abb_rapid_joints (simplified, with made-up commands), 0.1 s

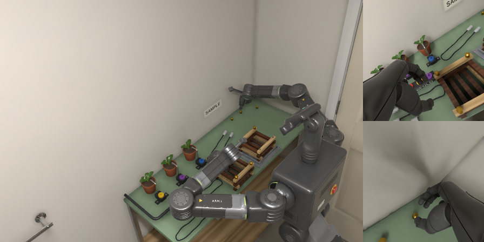R joints 97 40 -120 52 72 -54 90, 672 -463 57, 18 10 -98, 50 -87 0, 26, tips 15 26 125, 23 67 125, 6 68 126, -10 40 66, -21 39 60. L joints 93 44 -82 136 60 -86 92, 377 81 163, -1 -17 -98, -100 5 0, 40, tips 15 -19 125, 24 -74 125, 7 -74 125, -10 -41 66, -21 -39 59. Torso joints 313. Base. Camera -375 939 1391, 59 -51 -63, -71 -70 -10
T_ROB_R: MoveAbsJ [97.3,40.1,-119.6,52.3,71.7,-53.5,90.1], v10, fine, tool0;
T_ROB_R: g_MoveTo 26.2;
T_ROB_R: Set_thumb [14.9,26.0,124.8];
T_ROB_R: Set_index [23.3,66.8,125.5];
T_ROB_R: Set_middle [5.9,67.5,125.5];
T_ROB_R: Set_ring [-9.6,39.8,66.4];
T_ROB_R: Set_little [-21.4,38.8,59.9];
T_ROB_L: MoveAbsJ [93.0,44.1,-82.0,136.1,60.3,-86.2,92.5], v10, fine, tool0;
T_ROB_L: g_MoveTo 40.0;
T_ROB_L: Set_thumb [15.2,-19.4,124.6];
T_ROB_L: Set_index [23.8,-74.3,125.3];
T_ROB_L: Set_middle [6.6,-74.4,125.0];
T_ROB_L: Set_ring [-9.9,-40.7,66.3];
T_ROB_L: Set_little [-21.1,-39.5,59.3];
Set_torso [312.6];
Set_base [0.0,0.0,0.0];

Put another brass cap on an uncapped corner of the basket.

T_ROB_R: MoveAbsJ [96.2,39.6,-119.5,51.7,71.4,-53.1,90.9], v50, fine, tool0;
T_ROB_R: g_MoveTo 26.7;
T_ROB_R: Set_thumb [14.8,25.5,124.9];
T_ROB_R: Set_index [23.3,66.9,125.5];
T_ROB_R: Set_middle [5.9,67.6,125.5];
T_ROB_R: Set_ring [-9.7,40.2,65.9];
T_ROB_R: Set_little [-21.2,38.9,60.0];
T_ROB_L: g_MoveTo 39.6;
T_ROB_L: Set_thumb [15.3,-19.3,124.6];
T_ROB_L: Set_index [23.8,-73.9,125.3];
T_ROB_L: Set_middle [6.6,-74.5,124.9];
T_ROB_L: Set_ring [-10.0,-40.7,66.4];
T_ROB_L: Set_little [-21.4,-39.6,58.9];
